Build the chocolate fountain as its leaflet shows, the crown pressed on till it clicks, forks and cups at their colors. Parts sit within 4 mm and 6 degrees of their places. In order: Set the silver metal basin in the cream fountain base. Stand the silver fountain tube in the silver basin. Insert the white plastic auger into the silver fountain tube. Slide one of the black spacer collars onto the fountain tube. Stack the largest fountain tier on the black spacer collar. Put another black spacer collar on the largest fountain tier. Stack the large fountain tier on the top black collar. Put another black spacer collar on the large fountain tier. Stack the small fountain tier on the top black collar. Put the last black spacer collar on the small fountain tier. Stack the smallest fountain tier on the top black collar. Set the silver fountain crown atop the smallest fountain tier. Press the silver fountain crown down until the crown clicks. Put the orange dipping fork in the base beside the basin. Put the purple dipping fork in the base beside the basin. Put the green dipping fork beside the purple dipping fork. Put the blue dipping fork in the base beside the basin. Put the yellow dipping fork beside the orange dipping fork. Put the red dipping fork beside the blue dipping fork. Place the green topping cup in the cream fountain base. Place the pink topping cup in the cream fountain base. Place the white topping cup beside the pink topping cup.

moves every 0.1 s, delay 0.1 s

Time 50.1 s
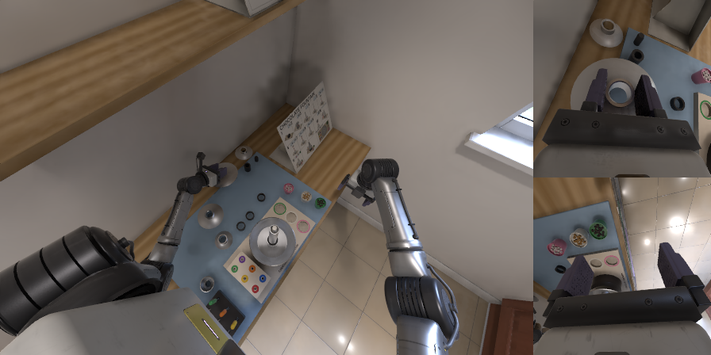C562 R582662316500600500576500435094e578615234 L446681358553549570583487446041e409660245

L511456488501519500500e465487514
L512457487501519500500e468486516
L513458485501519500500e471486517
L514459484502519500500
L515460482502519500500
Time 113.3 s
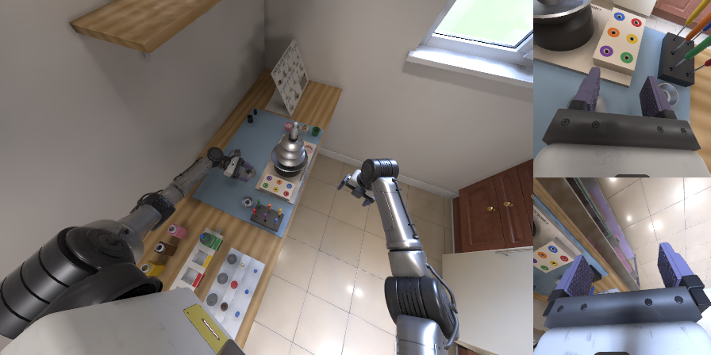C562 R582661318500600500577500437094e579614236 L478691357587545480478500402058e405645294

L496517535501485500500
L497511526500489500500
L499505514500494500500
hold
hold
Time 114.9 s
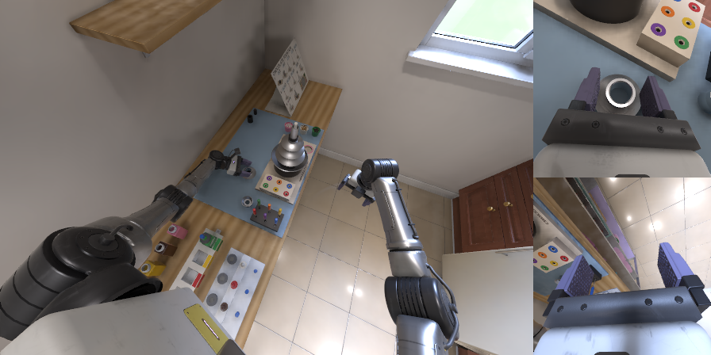C562 R582661318500600500577500437094e579614236 L476704370589545498498500400058e419645301

L500500500500500501460
L500500500500500500460
L500500500500500500460
L500500500500500500460
L500500500500500500460
L499500500500500500460
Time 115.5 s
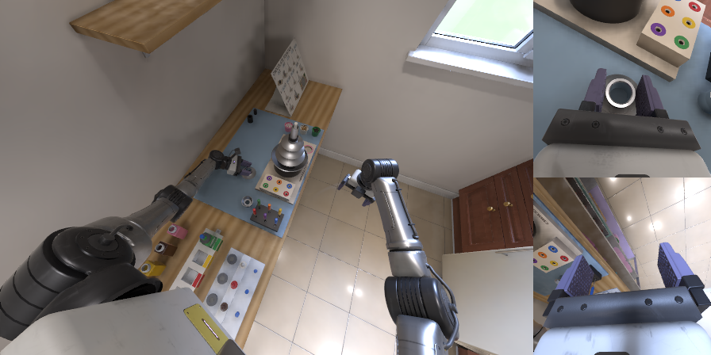C562 R582661318500600500577500437094e579614236 L476704370589545498498500400041e418645301

hold
hold
L500493500
L501481501
L502467501
L503456501
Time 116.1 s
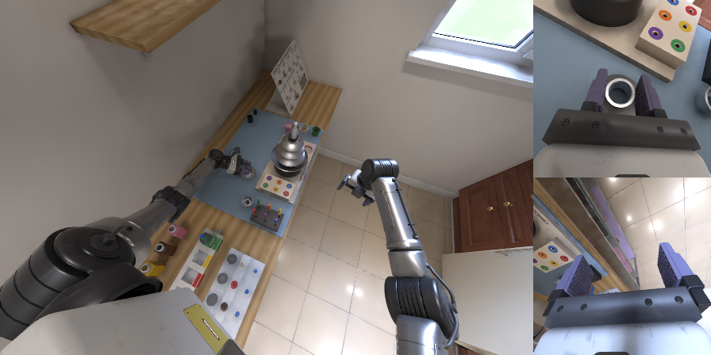C562 R582661318500600500577500437094e579614236 L476701370589546498498500400040e416645300

L505450501
L506448501
L507448502
L508449502
L510449502
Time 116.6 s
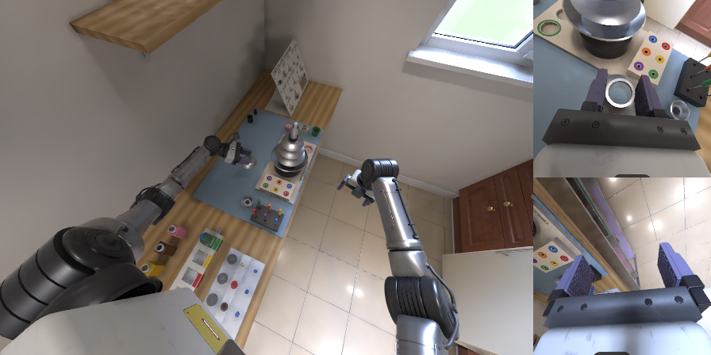C562 R582661318500600500577500437094e579614236 L479675371589546498498500400040e404642298

L512449502
L514449503
L515450503
L517451503
L520453504
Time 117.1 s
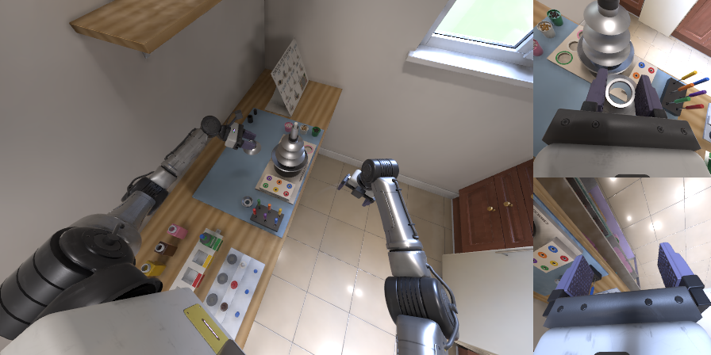C562 R582661318500600500577500437094e579614236 L486647372589546498498500400040e400635305

L524454505
L528456505
L531460506
L535465507
L538473507
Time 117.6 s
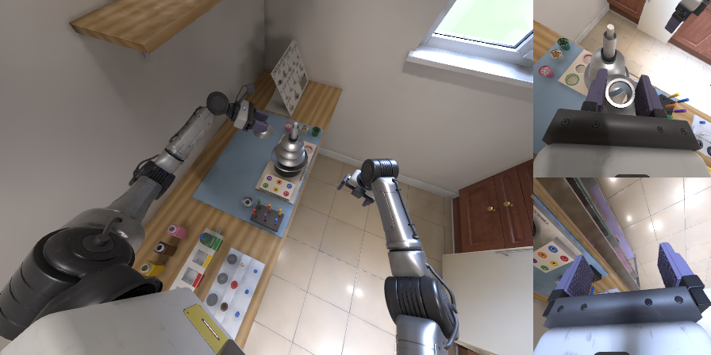C562 R582661318500600500577500437094e579614236 L499624375589546498498500400040e408628316

L540481507
L542490507
L543498508
L538505507
L530510505
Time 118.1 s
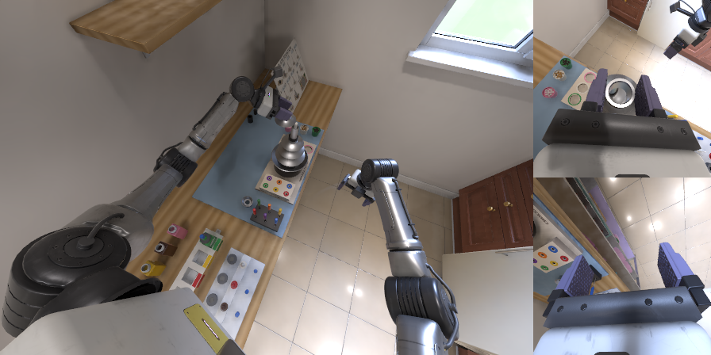C562 R582661318500600500577500437094e579614236 L521615379589545497497500400040e428624324

L518509503
L508504502
hold
L499500500
hold
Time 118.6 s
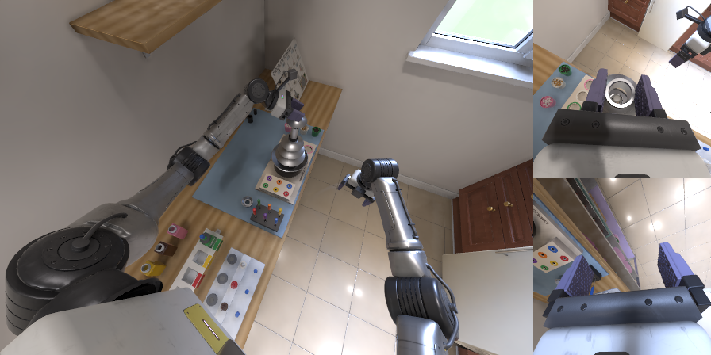C562 R582661318500600500577500437094e579614236 L530618381589545498498500400040e436623325

L500505500
L500513500
L500520500
L500523500
L500523500
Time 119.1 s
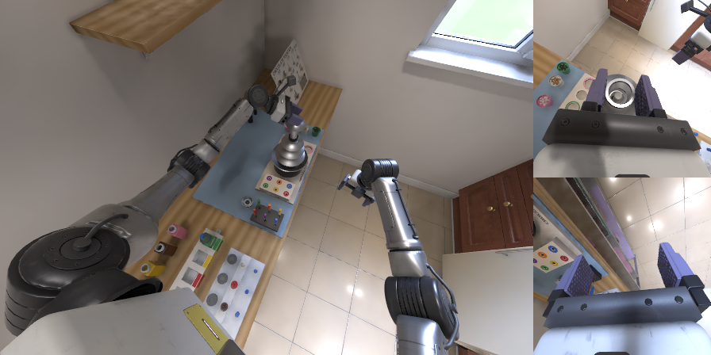C562 R582661318500600500577500437094e579614236 L530624381589546498498500400040e436625324

L500523500
L500522500
L500521500
L500520501
L500517500
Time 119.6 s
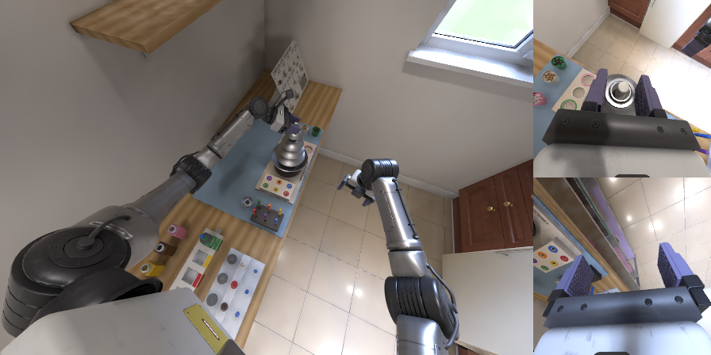C562 R582661318500600500577500437094e579614236 L530636381589545498497500400040e437629321

L500512500
hold
hold
hold
L500500500500499501533
hold
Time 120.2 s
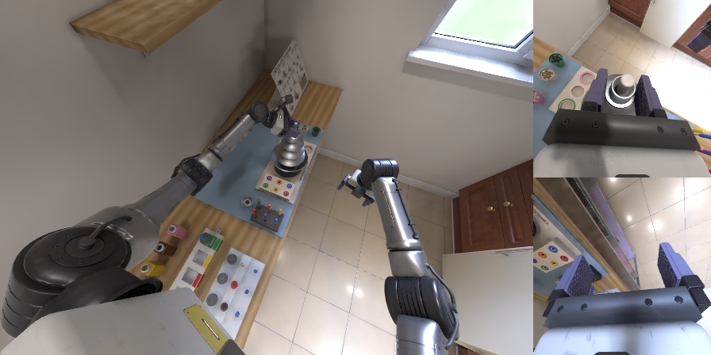C562 R582661318500600500577500437094e579614236 L530640381589545498498500400040e437630319

L500500500500500500500
hold
hold
L500500500
hold
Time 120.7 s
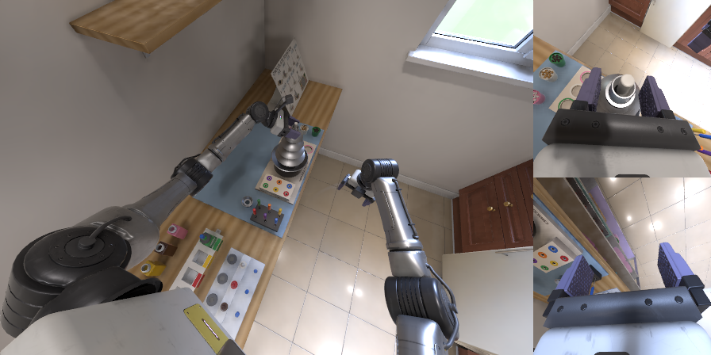C562 R582661318500600500577500437094e579614236 L530640381589546498498500400060e437630319

hold
L499500500
L491496500
L480491501
L475490500500500501500
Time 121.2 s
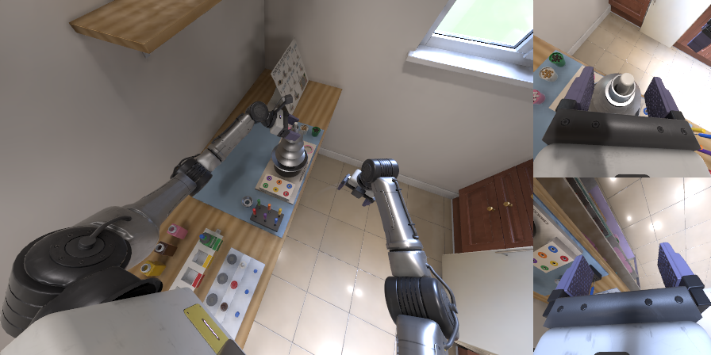C562 R582661318500600500577500437094e579614236 L529640381589546498498500400073e436630319

L476492497
L479498492500501503500
L478506487500502506500
L476518481500503508500
L473527475501503510500
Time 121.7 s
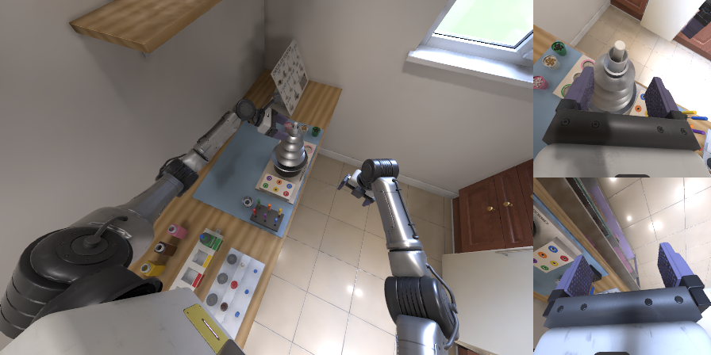C562 R582661318500600500577500437094e579614236 L516638378586550497497500400073e424631318

L473534470501503511500
L474538470501503512500e468503487
L476541470501503512500
L476541470501504513500
L477542469501504513500
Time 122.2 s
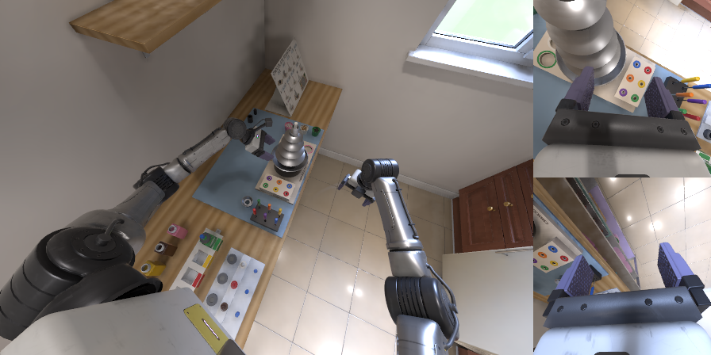C562 R582661318500600500577500437094e579614236 L502656363574567494492501400073e407633311

L478542470501503512500
L479542470501503512500
L478542470502504512500
L478540469502503512500
L477540468502503513500
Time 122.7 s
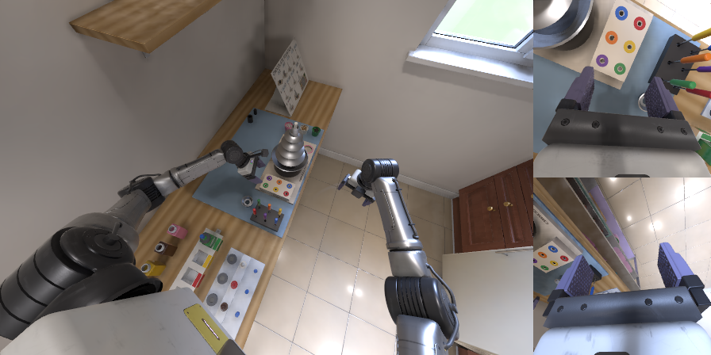C562 R582661318500600500577500437094e579614236 L490679346556582492485501401073e397635303

L477538468502503513500
L477536469502503512500
L479528472502503510500
L483519477502502507500
L490509487501501504500
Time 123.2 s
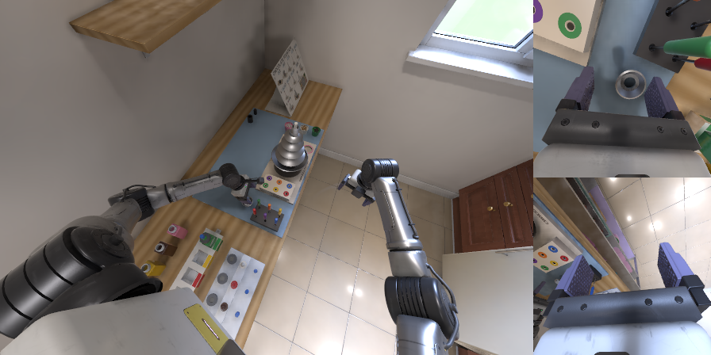C562 R582661318500600500577500437094e579614236 L478698329537593493480500402073e391637296

hold
hold
hold
L500510500
L500519500
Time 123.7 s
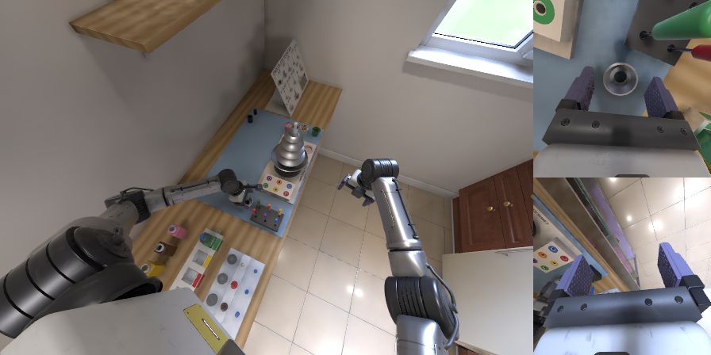C562 R582661318500600500577500437094e579614236 L476700326533594493479500402073e389637294

L501521500
L500518500
L500510500
L500503500
L500500501
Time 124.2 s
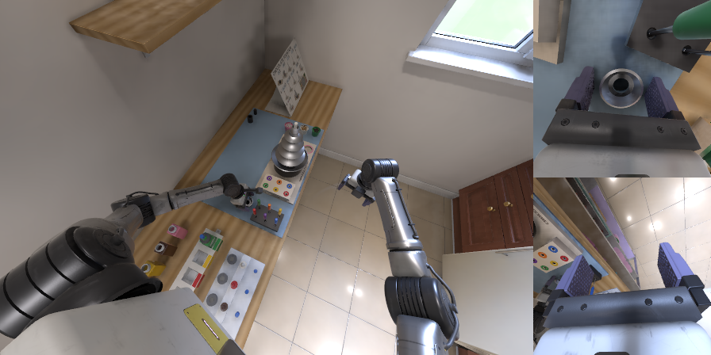C562 R582661318500600500577500437094e579614236 L476709326533594493479500402073e392640292

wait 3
L500500500500500500460
L500500500500500500460
L500500500500500500460
hold
L500500500500500500460
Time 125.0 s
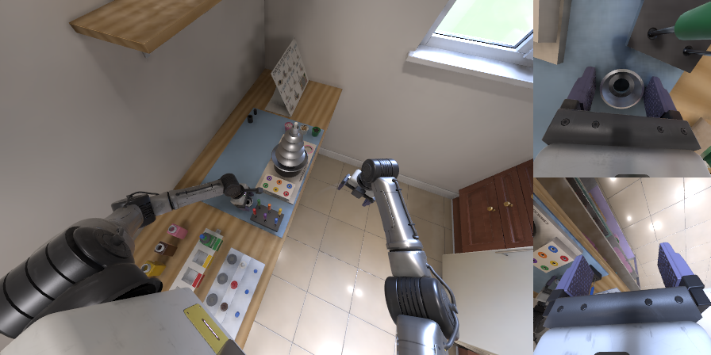C562 R582661318500600500577500437094e579614236 L476709326533594493479500402065e392640292

L500500500500500500460
L500500500500500500490
L500500500500500500490
L500494500500500500490e498495505
L500483500
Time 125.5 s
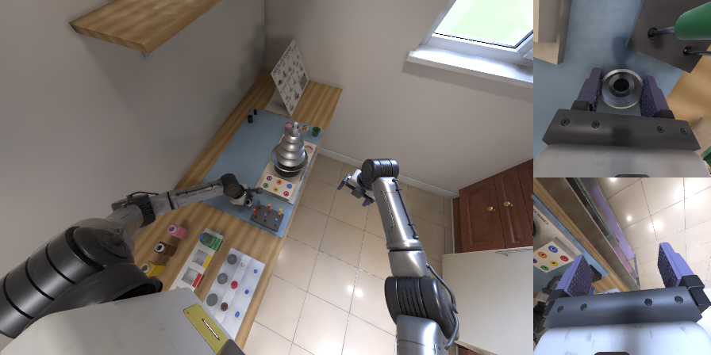C562 R582661318500600500577500437094e579614236 L476709326533594493479500402054e392640292

L501470503500501500500
L503460503500502500500
L505453505500502500500
L507451507499502500500
L508450508499503500500
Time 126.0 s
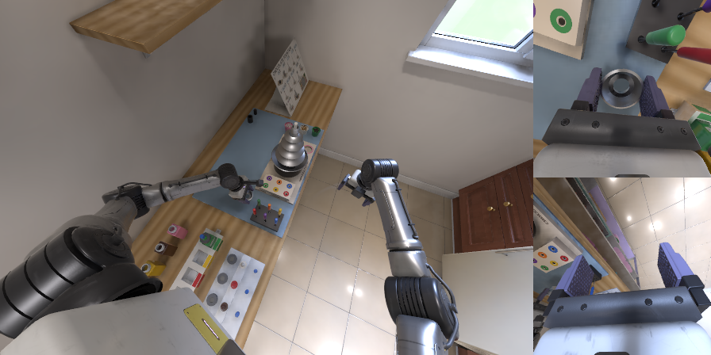C562 R582662318500600500577500437094e579614236 L477690328533594493477501403054e389634297

L509450510500503500500
L511451511500502500500
L513451512500502500500
L514452514500503500500
L516453516
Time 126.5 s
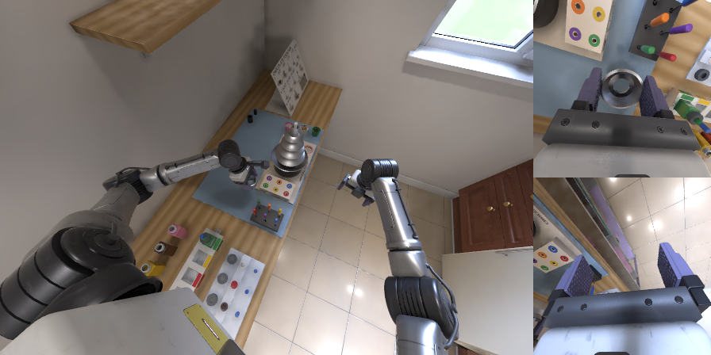C562 R582662318500600500577500437094e579614236 L483663333533594491472501404054e391628307

L518455519500502500500
L521458520500503500500
L523460523500503500500
L525463525500502500500
L527466527500502500500
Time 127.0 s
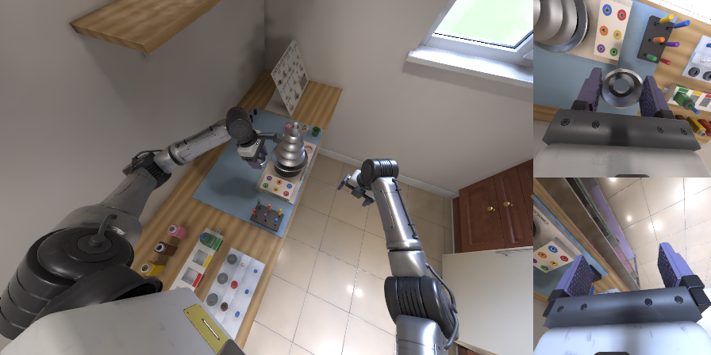C562 R582662318500600500577500437094e579614236 L494640344532594489468500405054e405623319

L529470530500502500500
L532475532500502500500
L533479534500502500500
L534484535500502500500
L535488536501502499500
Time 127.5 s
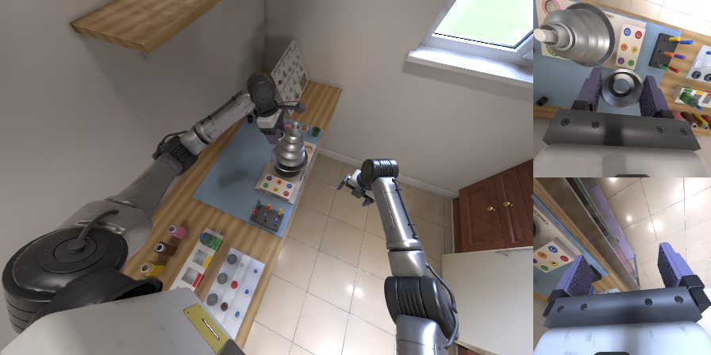C562 R582662318500600500577500437094e579614236 L510626362531594487464499407054e428615330

L534493534501502499500
L531497531501502500500
L525500526
L519502521501501500500
L512502514
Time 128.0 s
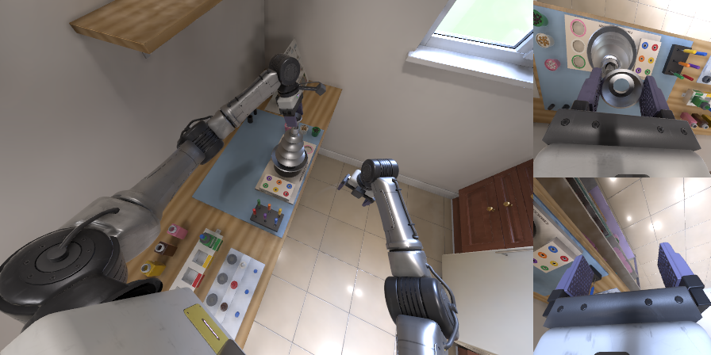C562 R582662318500600500577500437094e579614236 L526623378531594486460499408054e450605334

L505502506
L501501501
hold
hold
hold
hold
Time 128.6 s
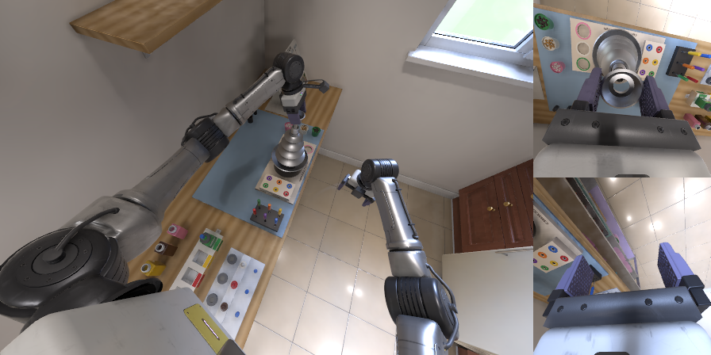C562 R582662318500600500577500437094e579614236 L528623380531594487460500408054e455602334

L500501501
hold
hold
hold
L501508500
L501516500
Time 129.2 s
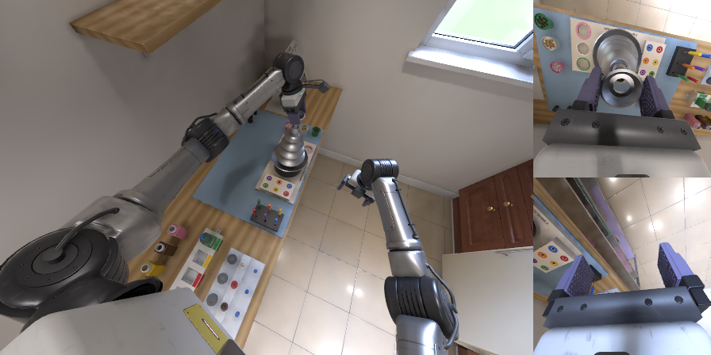C562 R582662318500600500577500437094e579614236 L528624380531594487460500408054e455602334

L500520500
L500519500
L500517500e497505499
L500514500
L499508501
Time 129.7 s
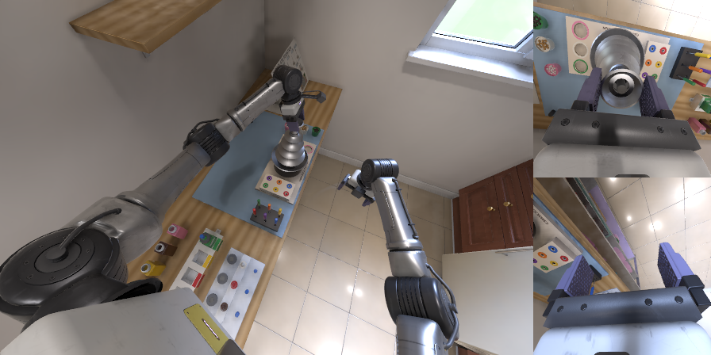C562 R582662318500600500577500437094e579614236 L528633380531594487460500408054e455605333

hold
hold
hold
L500502499500500500514
hold
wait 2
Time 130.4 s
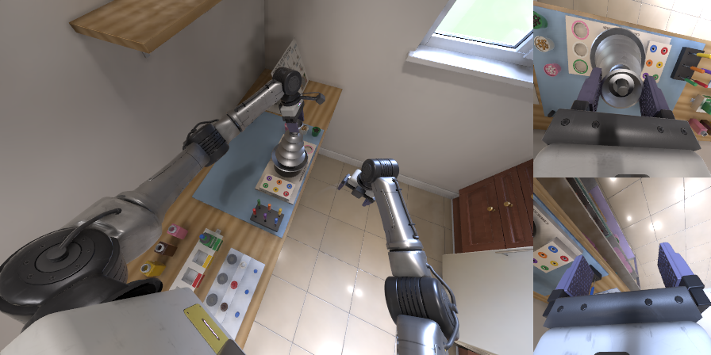C562 R582661318500600500577500437094e579614236 L528634380531594487460500408059e454606333

hold
hold
L500498500501500502500
L499496501502500505500
L499493501504500508500
L499491501505500512500
